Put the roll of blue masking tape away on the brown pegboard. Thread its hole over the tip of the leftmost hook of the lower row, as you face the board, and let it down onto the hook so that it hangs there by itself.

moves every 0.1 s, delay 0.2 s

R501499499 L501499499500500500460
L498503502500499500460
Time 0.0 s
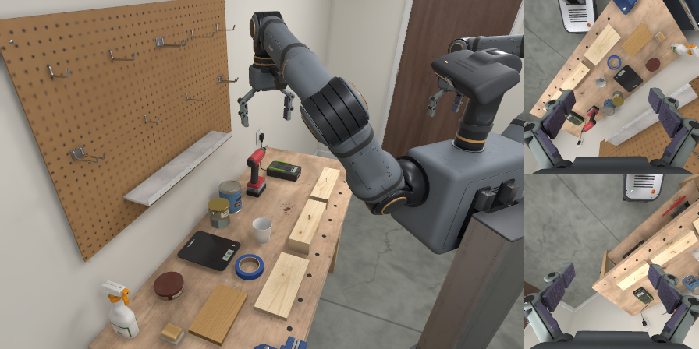C531 R665608534500600500407500464106e704541463 L501581453500600500407500464106e526546379

L493508506500498500460
L486516512500496500460
L480523518501495500460
L475531523501493500462
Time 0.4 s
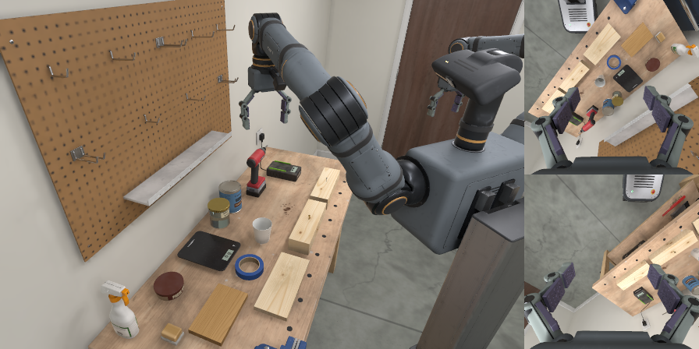C531 R665608534500600500407500464106e704541463 L500583454500600500407500463089e526546379

L472538525501491500500
L470544524500490500500
L469546523501490500500
L471546520501491501500
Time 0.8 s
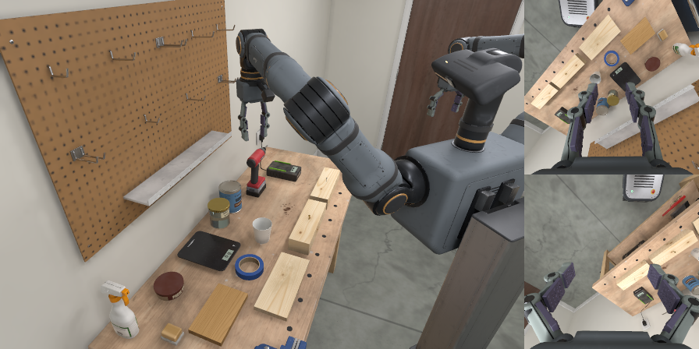C531 R665608534500600500407500464106e704541463 L492593462501600500411501455044e520548385

L474543516501492501500
L478538512500492501500
L482533508500493501500
L487527506500495501500
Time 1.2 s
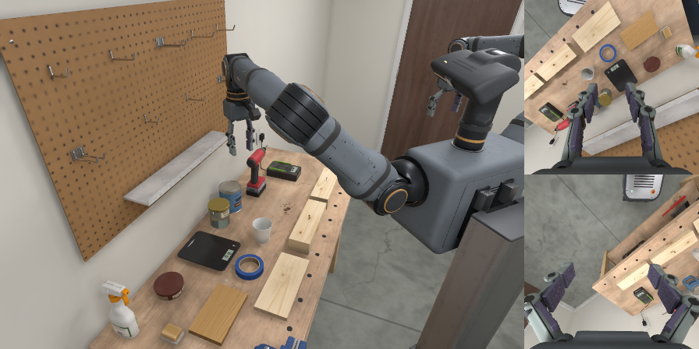C531 R665608534500600500407500464106e704541463 L482608469501600500416501446044e513552392

L490520504500496502500
L494513502
hold
hold
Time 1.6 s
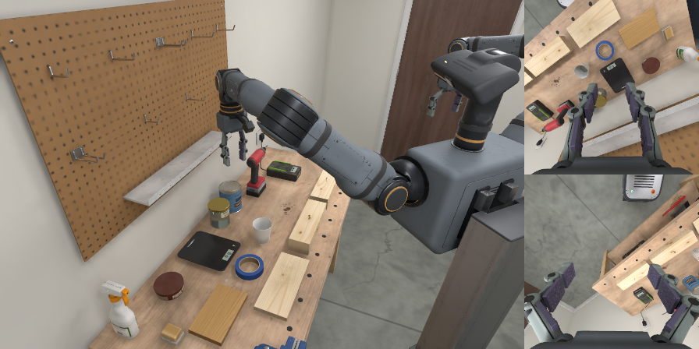C531 R665608534500600500407500464106e704541463 L477617471501600500419500441044e509556396

hold
hold
hold
hold
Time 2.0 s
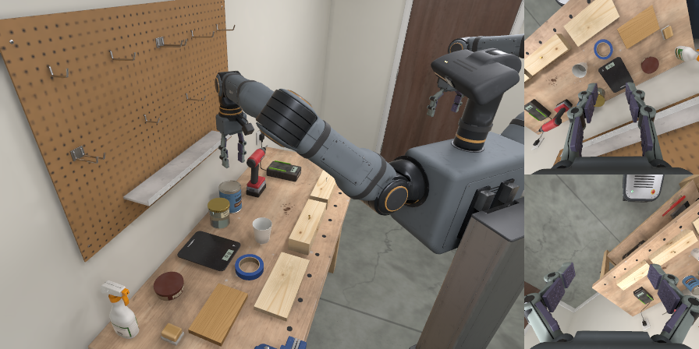C531 R665608534500600500407500464106e704541463 L477619472500600500419500441044e509556397

L502498498
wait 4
R501501499 L501500499
R501503499e499503501 L501502499e500503501
R501507499e499507501 L501506499e500507501
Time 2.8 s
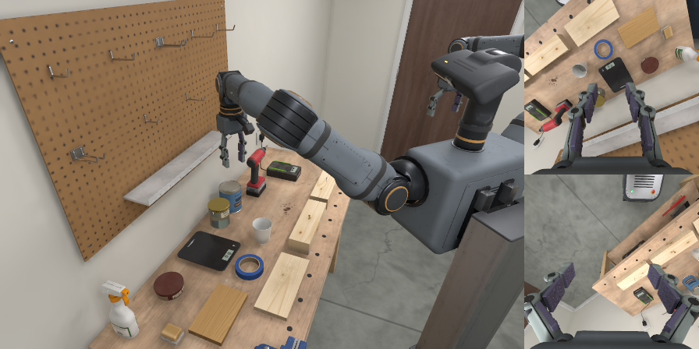C531 R665608534500600500407500464106e704541463 L477618471500600500419500441044e509556396

R501511499e499512501 L501511499e500512501
R501516498e499516500 L501515499e500516501
R501520498e499521501 L501520499e500521501
R501524499e499525501 L501524499e500525501
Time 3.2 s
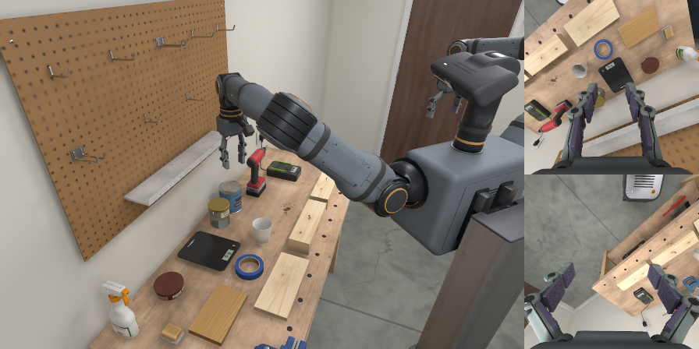C531 R665610534500600500407500464106e704543463 L477620471500600500419500441044e509558396

R501528499e499528502 L501528499e499528501
R501532499e500529503 L501532499e498530501
R501533499e501529503 L502533499e498530500
R502530499e501528502 L502530498e499529501
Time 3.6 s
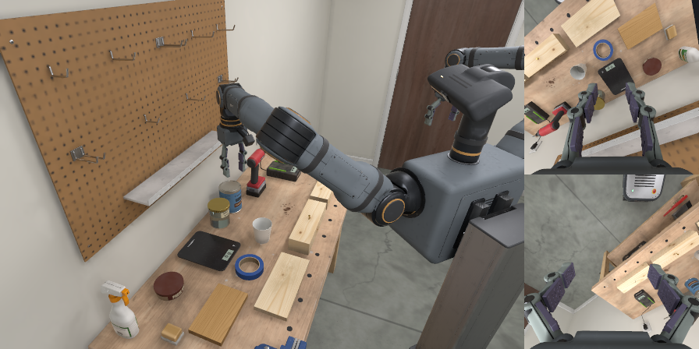C531 R665618534500600500407500464106e704550463 L477628471500600500419500441044e509566396

R502527499e499527501 L501527498e500527501
R502526499e499527501 L501525498e501526501
R501526499e498527501 L501525499e500526502
R501527499e498527501 L501526499e500527502
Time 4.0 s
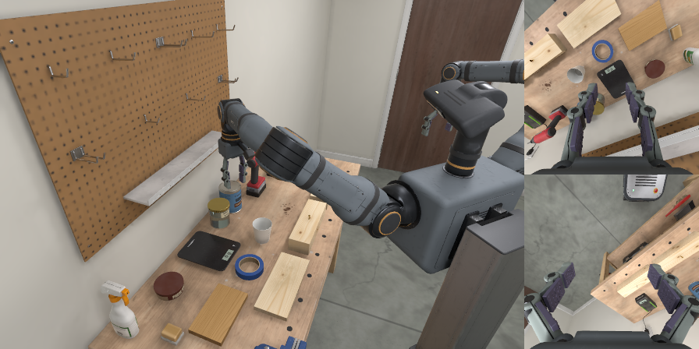C531 R665628534500600500407500464106e705560464 L477638471500600500419500441044e508576396

R501528499e499527501 L501527499e500527502
R501527499e499527501 L501527499e500527501
R501526499e499526501 L501525499e500526501
R501525499e498526500 L501524499e501525502
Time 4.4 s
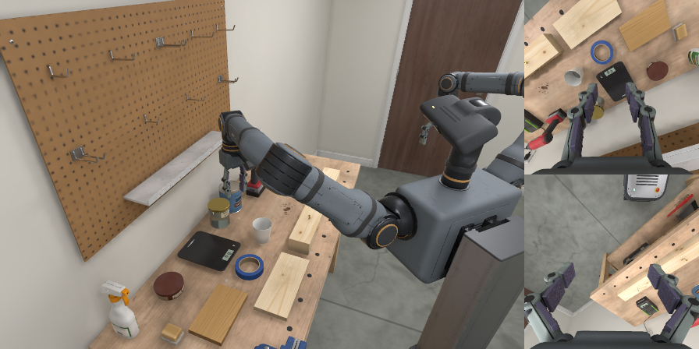C531 R665637534500600500407500464106e705569464 L477647471500600500419500441044e508585396

R501526499e498527501 L501525499e500526502
R501526499e498527501 L501526499e500527502
R501528499e499528501 L501528499e499528501
R501527499e499527501 L501528499e500528501
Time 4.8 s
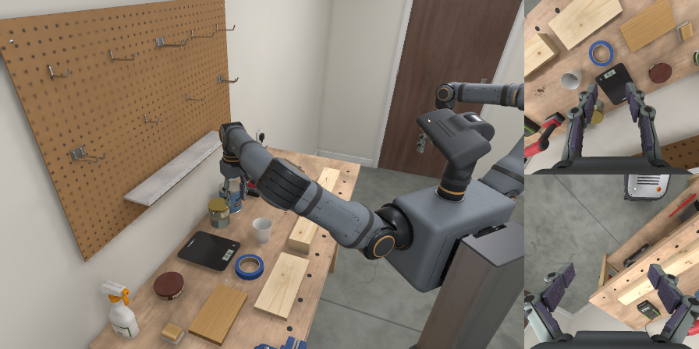C531 R665647534500600500407500464106e705580464 L477657471500600500419500441044e508596396

R501527499e499527501 L501527499e500527501
R501526499e499527500 L501525499e500526501
R501527499e499527501 L501526499e500527501
R501527498e499527501 L501526499e500527501
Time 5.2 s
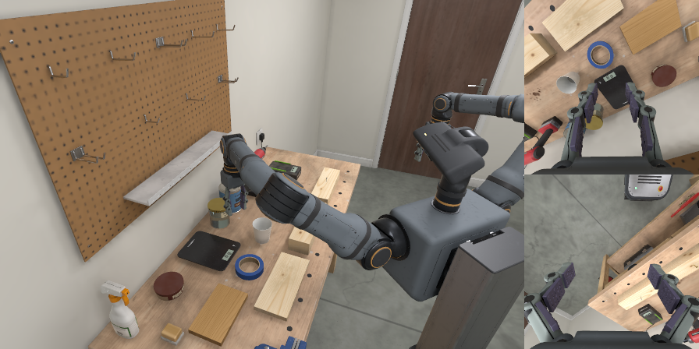C531 R665655534500600500407500464106e705587464 L477665471500600500419500441044e508603396

R501526499e499527501 L501526499e500527501
R501527499e499527501 L501527499e500527501
R501526499e499527501 L501526499e500527501
R501527499e499527501 L501527499e500527501
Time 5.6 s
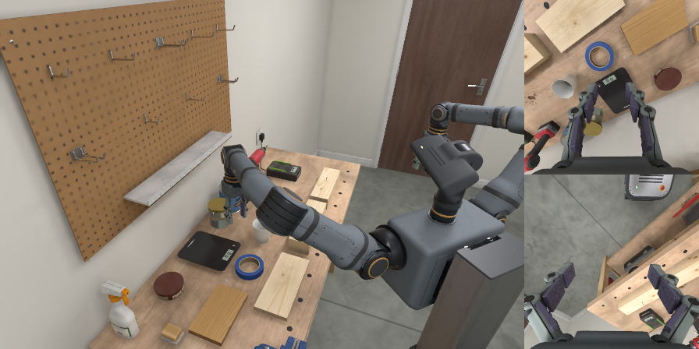C531 R665664534500600500407500464106e705596464 L477674471500600500419500441044e508611396

R501526499e499527500 L501525499e500526501
R501526499e499527501 L501525499e500527501
R501526499e499527501 L501525499e500527501
R501527499e499527501 L501527499e500527501
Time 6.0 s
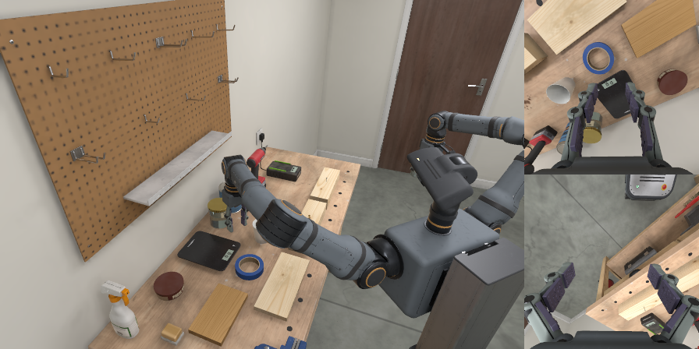C531 R665674534500600500407500464106e705607464 L477684471500600500419500441044e508623396

R501526499e499527501 L501526499e500527501
R501527499e499527501 L501527499e500527501
R501526499e499527501 L501526499e500527501
R501526499e499527501 L501526499e500527501
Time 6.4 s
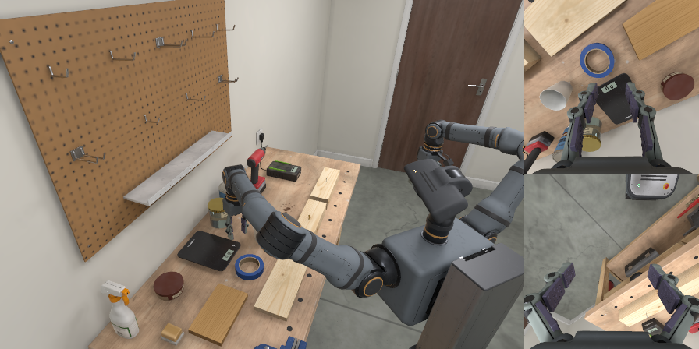C531 R665682534500600500407500464106e705614464 L477692471500600500419500441044e508629396

R501527499e499527501 L501526499e500527501
R501526499e499527501 L501526499e500527501
R501525499e498526500 L501525499e501526501
R501523499e497526499 L501522499e502525502
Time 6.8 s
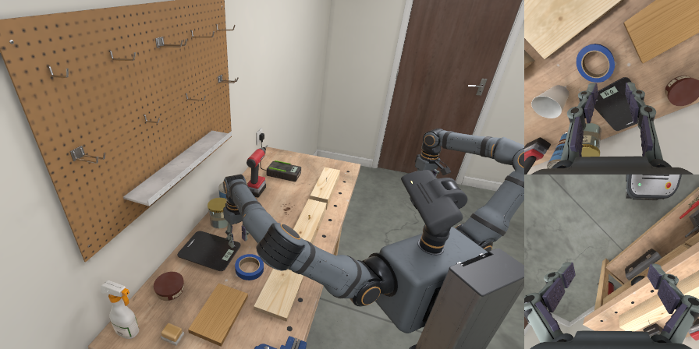C531 R665691534500600500407500464106e705623464 L477701471500600500419500441044e508638396

R501519499e496523499 L501518499e503522502
R501515499e497518499 L501514499e502517502
R501510499e498512500 L501510499e501512501
hold
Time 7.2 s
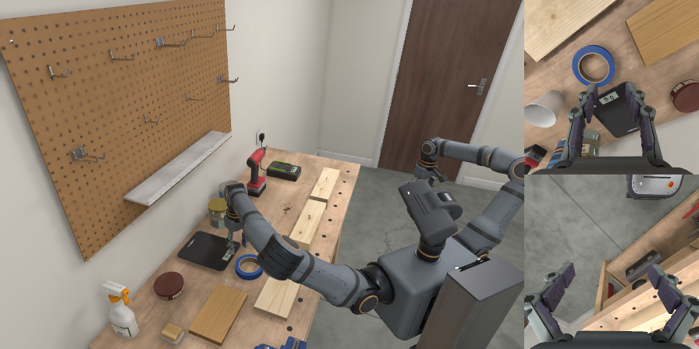C531 R665699534500600500407500464106e704631464 L477709471500600500419500441044e509647396

hold
hold
L501508499
L501517499
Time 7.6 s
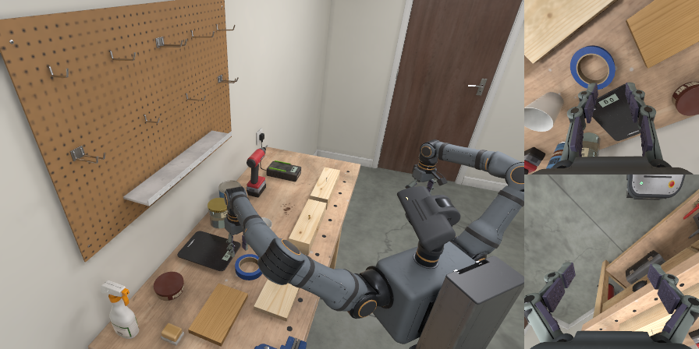C531 R665701534500600500407500464106e704634463 L477712471500600500419500441044e509650396

L501529499
L500536500
L501540499501500499500
L501540500
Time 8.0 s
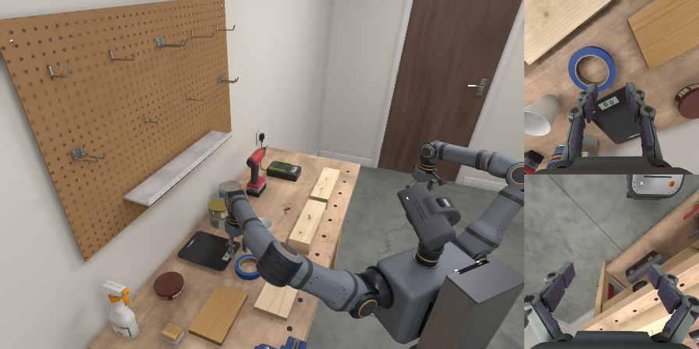C531 R665702534500600500407500464106e704634463 L477716471500600500419500441044e507652396

L501537499
L501533499
L501528499
L501524499
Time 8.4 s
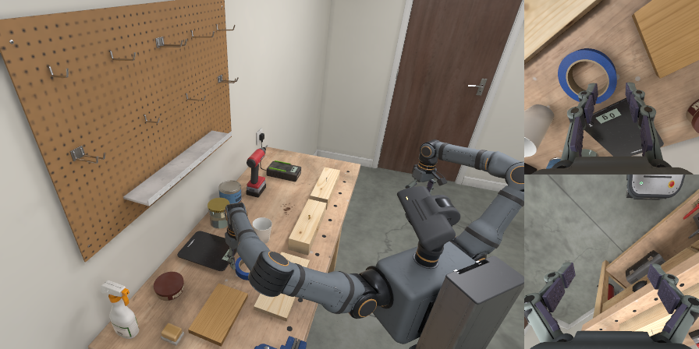C531 R665701534500600500407500464106e704634463 L477731471501600500419501441044e501661395

L501519499
L502514499
L501508499
hold
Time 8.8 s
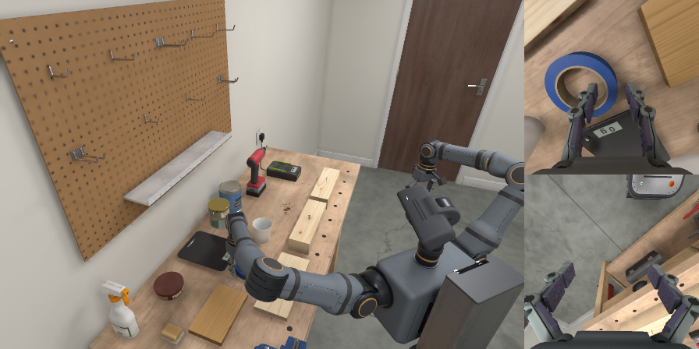C531 R665702534500600500407500464106e704634463 L477738471501600500419501441044e500664395

hold
L501499499500500500460
L501499499500500500460
L501499499500500500460
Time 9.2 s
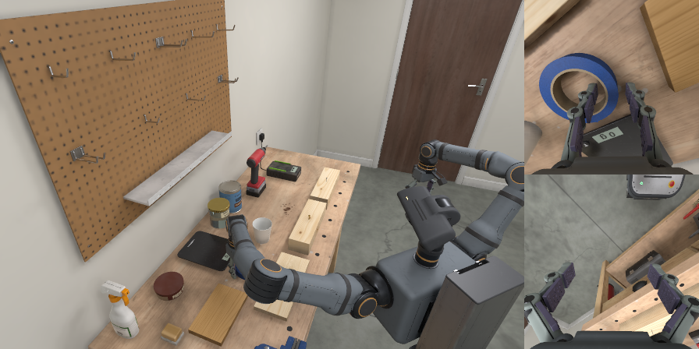C531 R665702534500600500407500464106e704634463 L477741471501600501419501441044e499666395

L501499499500500501464
hold
hold
L501499499500500500500
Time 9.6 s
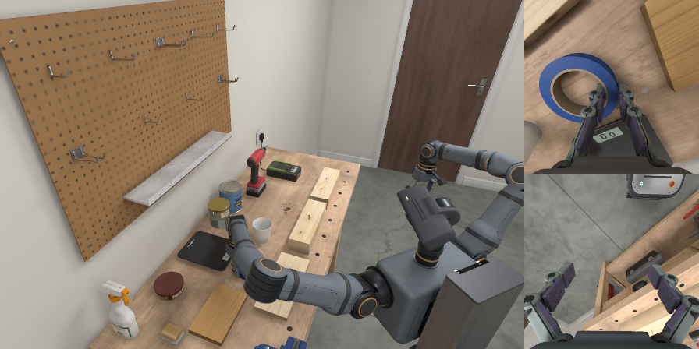C531 R665702534500600500407500464106e704634463 L477741471501600501419501441017e499665395

hold
hold
hold
L499489499
L497478499499499501500
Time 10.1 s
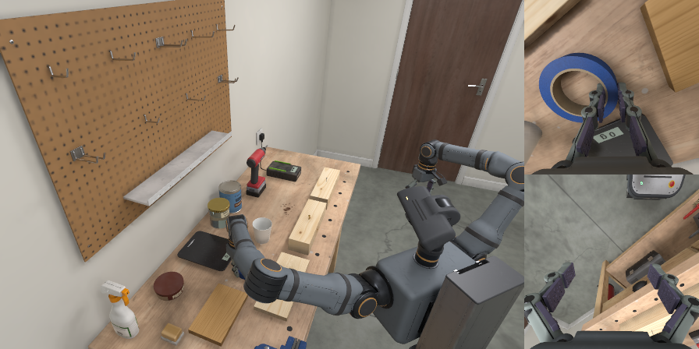C531 R665702534500600500407500464106e704634463 L477741472501600500419501441017e499665395

L494463499
L493452500501498502500
L490442501503496504500
L486436501506494506500
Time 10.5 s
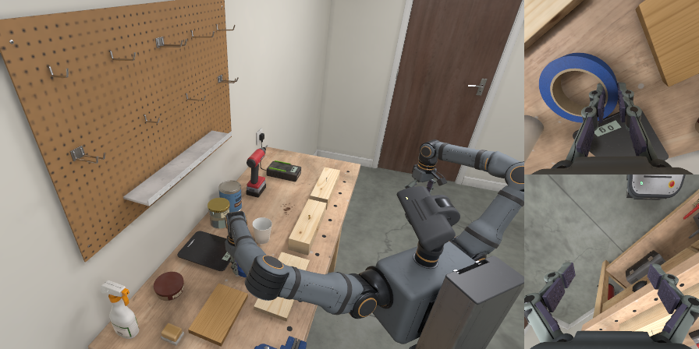C531 R665702534500600500407500464106e704634463 L476735471500600500420500440017e501662396

L482433500508492509500
L480433499510491510500
L478433497512489512500
L477434495513488512500
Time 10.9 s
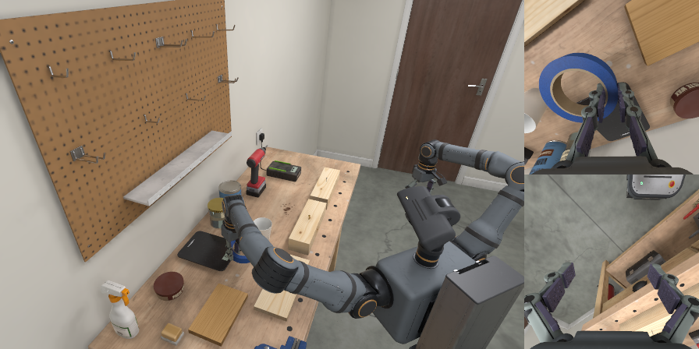C531 R665702534500600500407500464106e704634463 L472716472494600505423498436017e506654394

L476436492515487513500
L475438489515486512500
L476442487516485512500
L476444485516485512500
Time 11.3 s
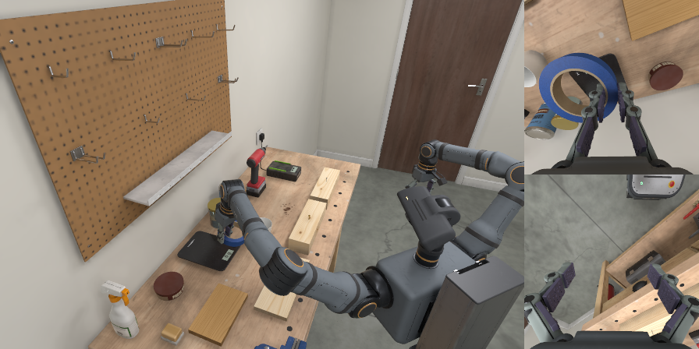C531 R665702534500600500407500464106e704634463 L464694471480596517433499426017e510650389

L478446484516485512500
L479448482517486511500
L480449480517486510500
L480451478518486510500
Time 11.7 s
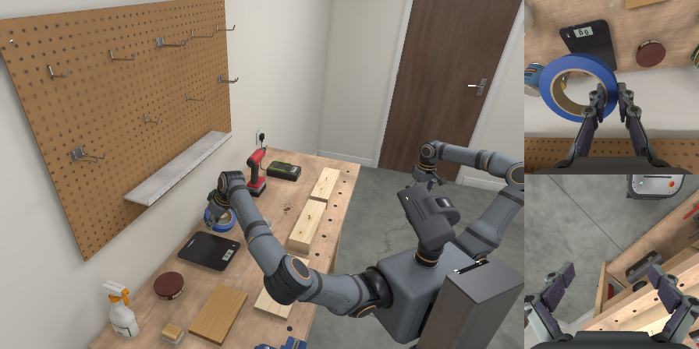C531 R665702534500600500407500464106e704634463 L455674466462587530447506415017e513651380

L480452476518486509500
L481453475518486509500
L482454473518486509500
L483455472518486508500
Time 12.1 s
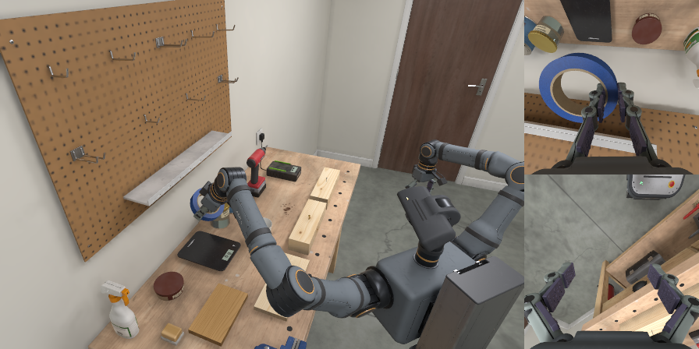C531 R665702534500600500407500464106e704634463 L449660461449577539458518411017e514653376

L484456471519486508500
L485456469520487508500
L486458468520487508500
L486458466520488507500
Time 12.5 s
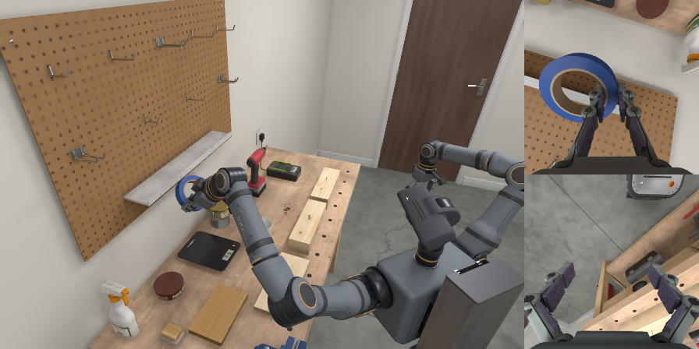C531 R665702534500600500407500464106e704634463 L442645452437563545470533410017e514656371

L486460465520488507500
L486460463520488506500
L486462462521488506500
L486463461521488506500
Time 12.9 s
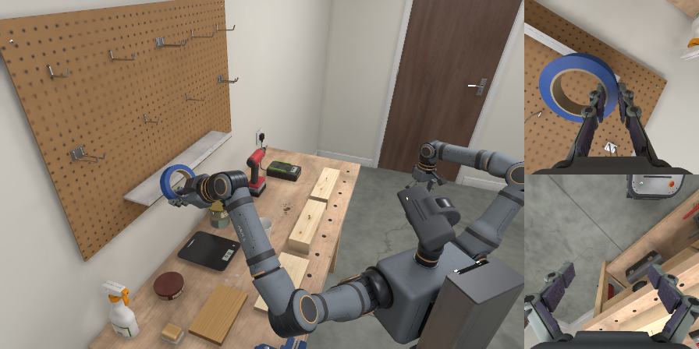C531 R665702534500600500407500464106e704634463 L437632441426547547479551417017e514660367

L486464460521488506500
L485466460521489506500
L484468462520490505500
L482472465519491505500
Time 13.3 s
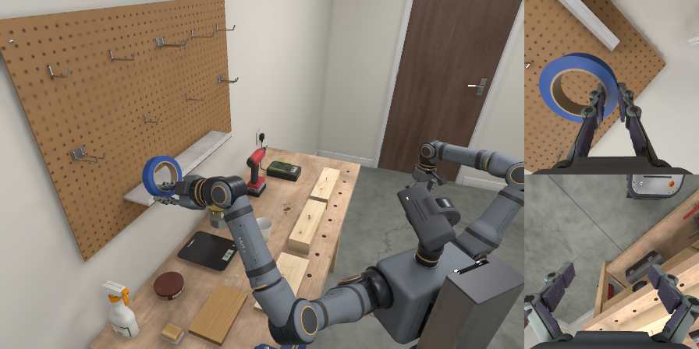C531 R665702534500600500407500464106e704634464 L432620429417532546486569429017e514664364

L479477472516492504500
L477481479513493504500
L478487489508495503500
L482492497505497503500
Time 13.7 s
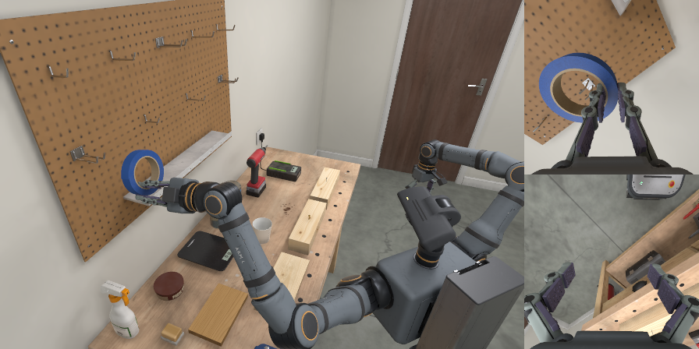C531 R665702534500600500407500464106e704634464 L424610417411517542490583446017e514664363

L490496501
L496497501
hold
hold
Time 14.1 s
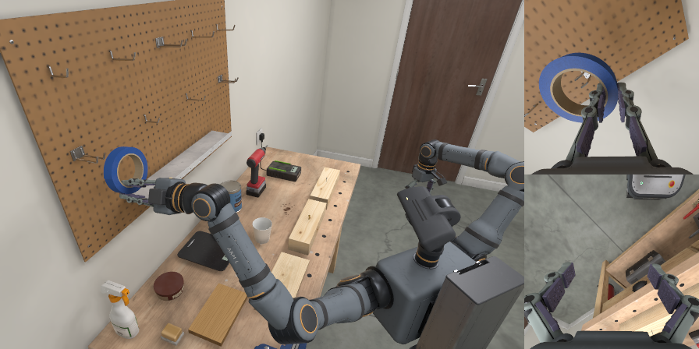C531 R665702534500600500407500464106e704634464 L418608416409512540490586450017e514663365

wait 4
L503498500
hold
hold
hold
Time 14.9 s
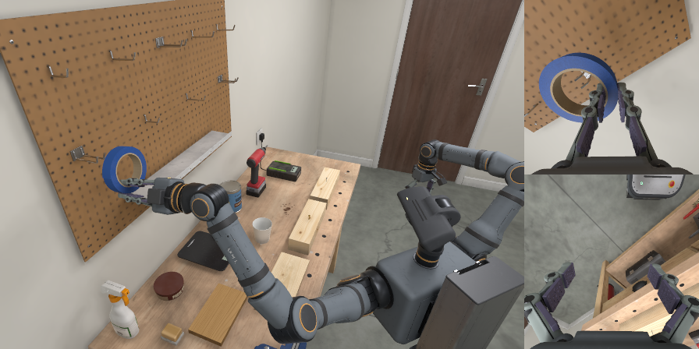C531 R665702534500600500407500464106e704634464 L417608416409512540489586450017e514663365

L495498503
L487497506
L477496510
L472496512500500500500
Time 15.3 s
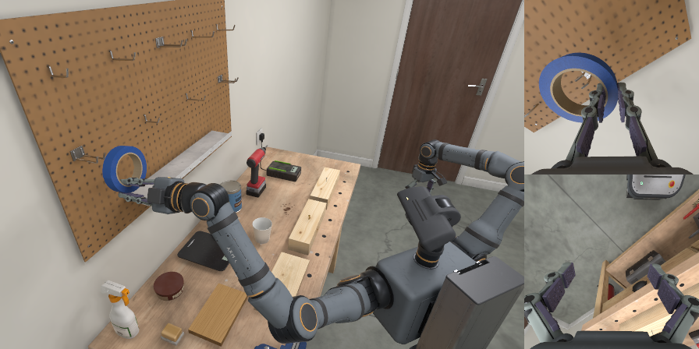C531 R665702534500600500407500464106e704634464 L417608416409512540489586450017e514662365

L468496513
L467497513
L468497513
L470498512
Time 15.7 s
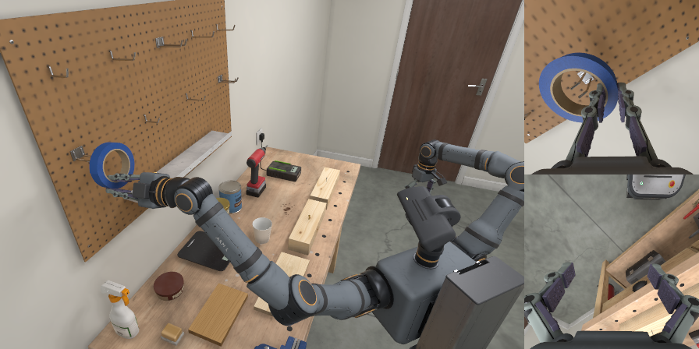C531 R665702534500600500407500464106e704634464 L407607421409513540490586450017e514655372

L475499510
L479503508
L486507505
L493512502
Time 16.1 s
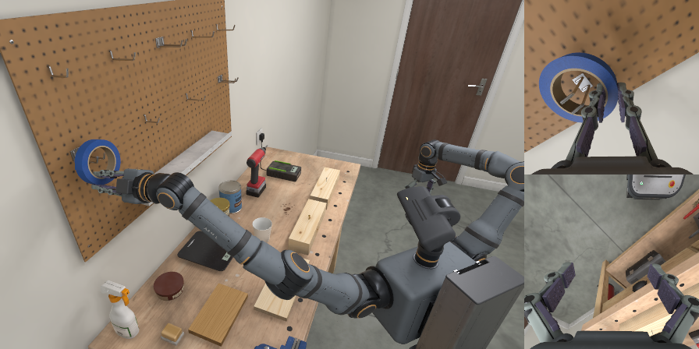C531 R665702534500600500407500464106e704634463 L396608426409513540490586450017e512649388

L498513500
L501511499
hold
L503502500
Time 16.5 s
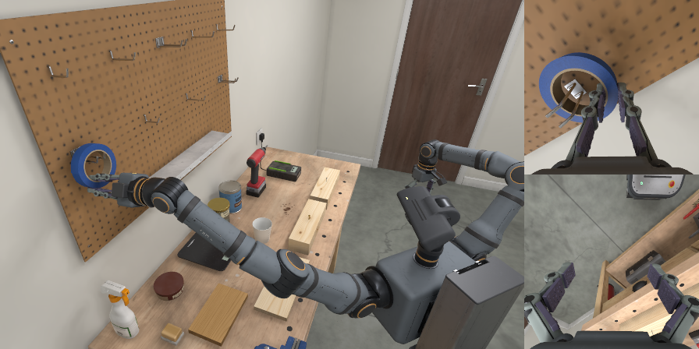C531 R665702534500600500407500464106e704634463 L394612426409512540490586450017e511651387

hold
hold
hold
hold
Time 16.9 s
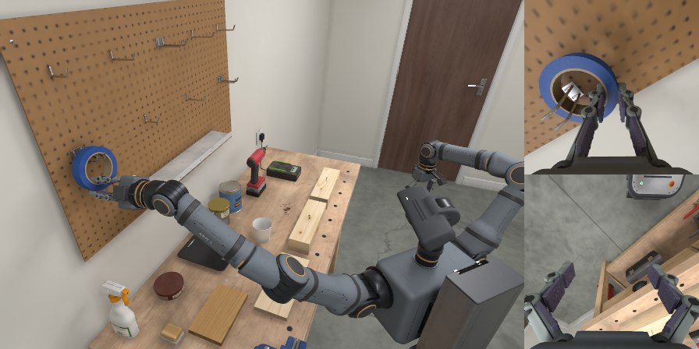C531 R665702534500600500407500464106e704634463 L394613427409512540490586450017e510652385

hold
hold
L502498499
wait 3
L502500499
L502502499
L502504499
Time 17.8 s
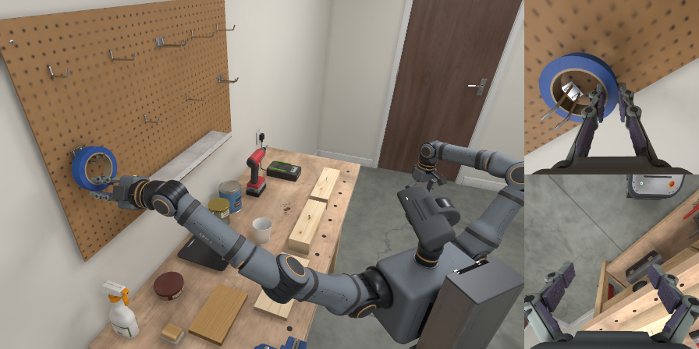C531 R665702534500600500407500464106e704634463 L394613426409512540490586450017e510652385

L502504499
L502504499
L502498499500500500500
L502498500
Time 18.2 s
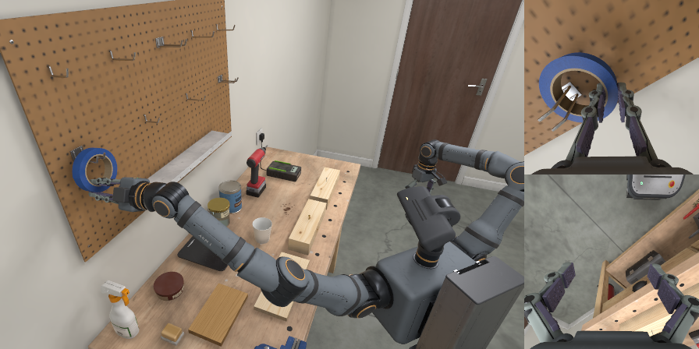C531 R665702534500600500407500464106e704634463 L394614426409512540490586450017e510653383

hold
hold
hold
hold
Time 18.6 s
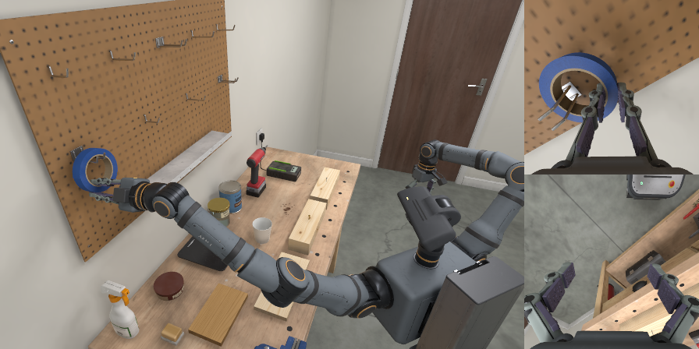C531 R665702534500600500407500464106e704634463 L394614426409512540490586450017e510653383

L502498499499500500527
hold
hold
L502499500
hold
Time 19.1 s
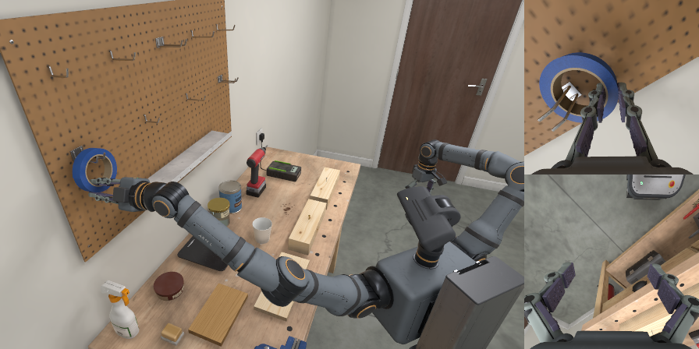C531 R665702534500600500407500464106e704634463 L394614426409512540490586450022e510653384

hold
hold
L508498497
L516498494
L527499489
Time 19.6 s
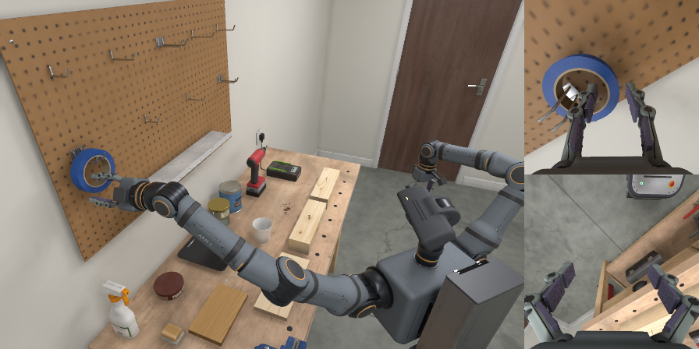C531 R665702534500600500407500464106e704634463 L394614426409512540490586450044e510653384

L536498485
L544499481
L551498479
L552498479
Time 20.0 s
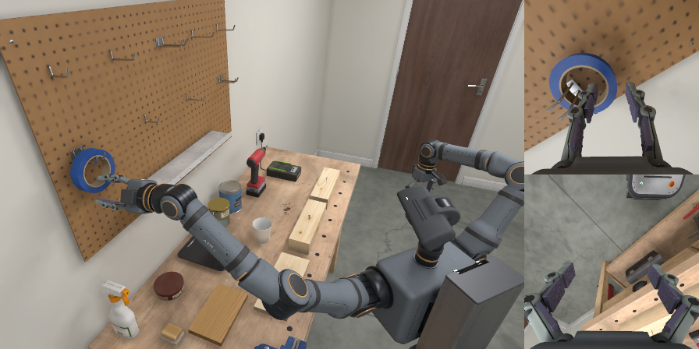C531 R665702534500600500407500464106e704634463 L400614424409512540490586450044e511658375

L549498481
L540498484
L531499487
L520500492
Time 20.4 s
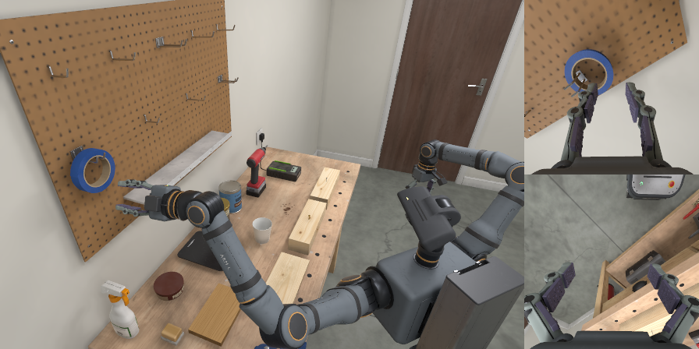C531 R665701534500600500407500464106e704634464 L416614417409512540489586450044e509671366

L511500496
hold
hold
hold
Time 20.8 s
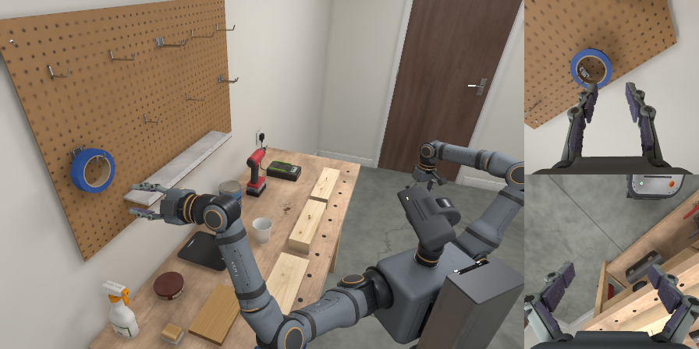C531 R665702534500600500407500464106e704634464 L424614413409512540489586450044e507677365

hold
hold
hold
hold
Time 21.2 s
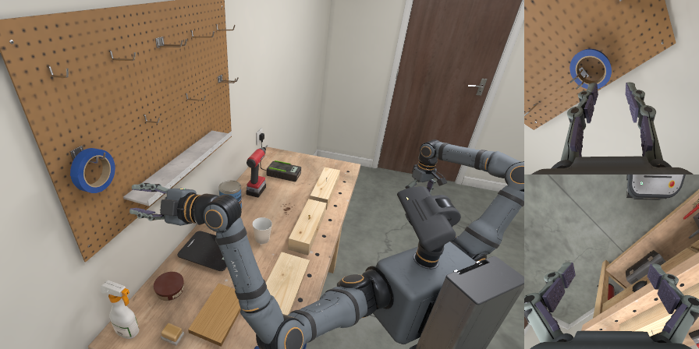C531 R665702534500600500407500464106e704634464 L424614413409512540490586450044e508677364

hold
hold
hold
hold
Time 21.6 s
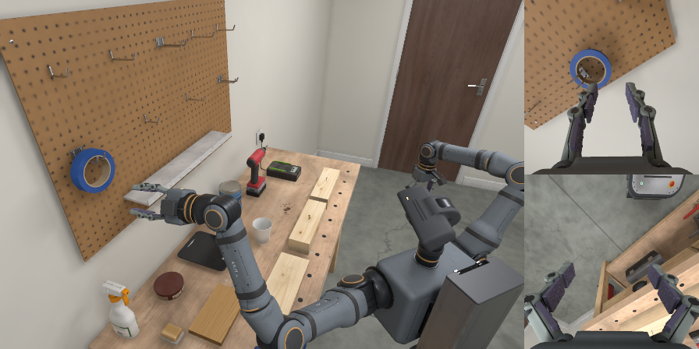C531 R665702534500600500407500464106e704634464 L424614413409512540490586450044e508677364

done
